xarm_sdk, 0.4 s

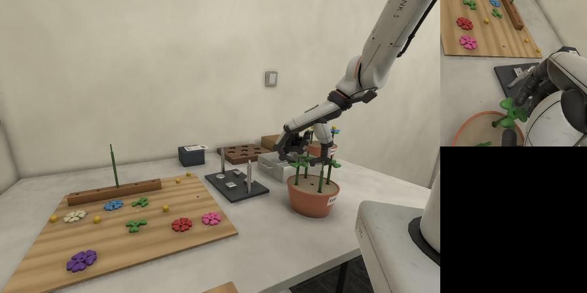R 289 -315 144, 0 0 -100, 100 1 0, 24, tips 24 35 155, 24 98 156, 9 62 105, -14 58 92, -30 56 83. Base. Camera 290 298 365, 37 -89 -27, -92 -38 -1
arm.set_servo_cartesian([288.5, -314.9, 143.8, -179.7, 0.0, 90.4])
arm.set_gripper_position(151)
arm.move_thumb(23.6, 34.5, 154.8)
arm.move_index(23.7, 98.1, 156.2)
arm.move_middle(9.1, 62.0, 104.6)
arm.move_ring(-14.1, 57.8, 91.9)
arm.move_little(-30.4, 56.1, 82.6)
base.move(0.0, 0.0, 0.0)

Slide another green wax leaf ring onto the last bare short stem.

arm.set_servo_cartesian([288.6, -315.5, 150.4, -179.7, 0.0, 90.4])
arm.move_thumb(23.2, 34.7, 154.8)
arm.move_index(23.6, 98.1, 156.1)
arm.move_middle(9.1, 62.0, 104.8)
arm.move_ring(-14.1, 56.8, 93.9)
arm.move_little(-29.7, 55.2, 84.3)
base.move(-0.2, 0.1, 0.0)
